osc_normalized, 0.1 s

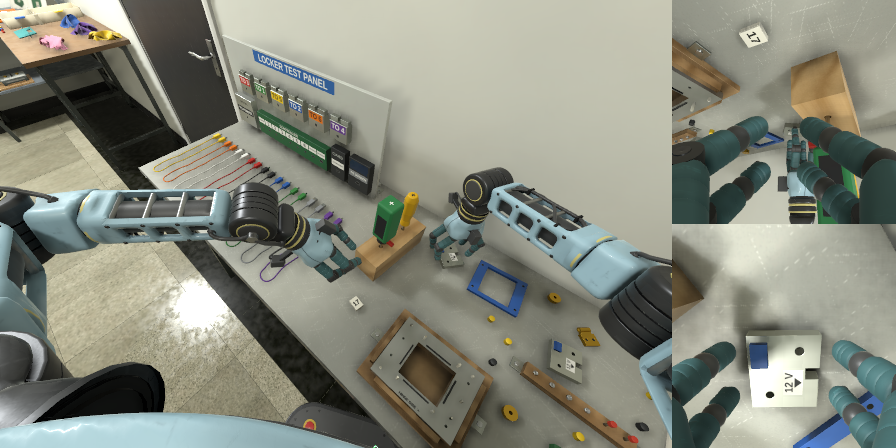R 582 -177 32, 0 0 -100, 37 -93 0, 65, tips 18 -40 131, 19 40 131, -19 41 131, -19 -41 131. L 408 70 159, 29 -57 -77, 89 46 0, 21, tips 19 18 131, 19 -19 131, -19 -18 131, -19 18 131. Base. Camera 128 20 613, 61 16 -77, 25 -97 0

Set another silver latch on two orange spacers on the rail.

[0.001, 0.001, -0.018, 0.000, 0.000, 0.000, 0.02, 0.000, 0.007, 0.000, 0.000, -0.007, 0.000, 0.000, -0.007, 0.000, 0.000, 0.007, 0.000, 0.000, 0.000, 0.000, 0.000, 0.000, 0.000, 0.63, 0.000, 0.000, 0.000, 0.000, 0.000, 0.000, 0.000, 0.000, 0.000, 0.000, 0.000, 0.000, 0.000, 0.000, 0.000]
